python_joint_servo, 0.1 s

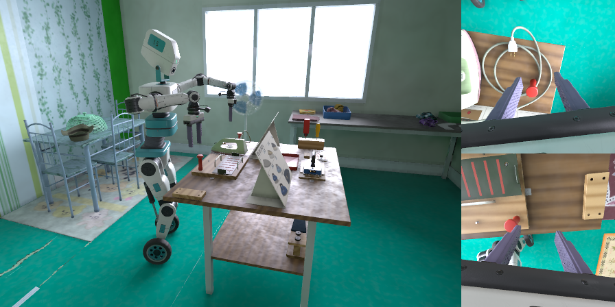R joints 52 99 -43 118 -81 95 52, 315 -455 217, 0 0 -100, -51 -86 0, 70. L joints 111 41 -115 82 -72 83 -144, 529 269 201, -2 1 -100, 1 100 1, 65. Torso joints 389. Base. Camera 479 -2008 679, 2 95 -32, 100 -2 0
right.servo_j([0.901, 1.730, -0.755, 2.068, -1.410, 1.655, 0.916])
right.gripper.move(0.070)
left.servo_j([1.938, 0.711, -2.000, 1.430, -1.263, 1.454, -2.510])
left.gripper.move(0.065)
torso.move(0.389)
base.move(0.000, 0.000, 0.000)

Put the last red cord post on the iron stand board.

right.servo_j([0.914, 1.818, -0.790, 1.972, -1.372, 1.639, 0.642])
left.servo_j([1.857, 0.569, -2.006, 1.220, -1.247, 1.408, -2.578])
